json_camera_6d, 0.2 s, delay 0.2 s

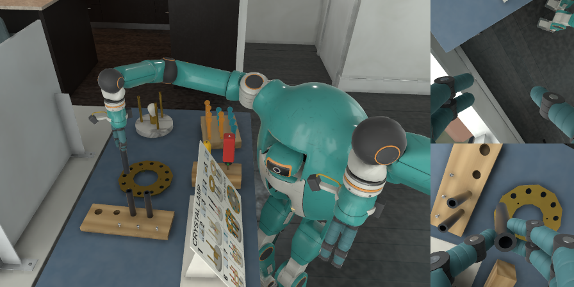R -309 5 1122, -2 80 60, -40 -55 73, 9, tips 0 -13 144, 12 13 146, -12 13 146. L 231 184 628, -2 80 60, 58 -48 66, 60, tips 0 39 145, 12 -38 146, -12 -38 146. Base. Camera 933, 2 -80 -60
{"right": {"position": [-0.309, 0.005, 1.122], "rotation": [-0.916, 0.221, -0.334, -0.400, -0.555, 0.730], "gripper": 0.009, "thumb": [0.000, -0.013, 0.144], "index": [0.012, 0.013, 0.146], "middle": [-0.012, 0.013, 0.146]}, "left": {"position": [0.231, 0.184, 0.628], "rotation": [-0.817, -0.357, 0.453, 0.577, -0.479, 0.662], "gripper": 0.060, "thumb": [0.000, 0.039, 0.145], "index": [0.012, -0.038, 0.146], "middle": [-0.012, -0.038, 0.146]}, "base": [0.000, 0.000, 0.000]}

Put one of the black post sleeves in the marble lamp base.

{"right": {"position": [-0.276, -0.090, 1.186], "rotation": [-0.916, 0.229, -0.329, -0.401, -0.554, 0.730], "gripper": 0.000, "thumb": [0.000, 0.002, 0.137], "index": [0.012, -0.001, 0.140], "middle": [-0.012, 0.000, 0.141]}, "left": {"position": [0.231, 0.184, 0.628], "rotation": [-0.817, -0.357, 0.453, 0.577, -0.479, 0.662], "gripper": 0.060, "thumb": [0.000, 0.039, 0.145], "index": [0.012, -0.038, 0.146], "middle": [-0.012, -0.038, 0.146]}, "base": [0.000, 0.000, 0.000]}
